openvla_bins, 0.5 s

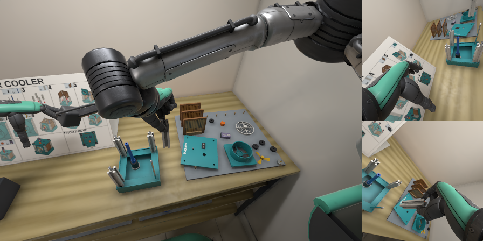R -45 12 382, 33 63 71, -14 -71 69, 5, tips 16 33 124, 16 61 125, 7 45 63, -10 43 56, -22 42 51. L -429 38 461, 13 78 62, -59 56 -58, 96, tips 15 12 123, 21 -106 124, 4 -106 125, -13 -107 122, -28 -104 102. Base. Head -14 41. Camera 549, 1 -71 -70

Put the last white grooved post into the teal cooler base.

98 155 113 127 126 126 0 127 126 128 128 128 128 128 128 128 128 128 128 128 128 128 128 128 128 128 128 128 255 128 128 128 128 128 128 128 128 128 128 128 128 128 128 128 128 128 128 128 128
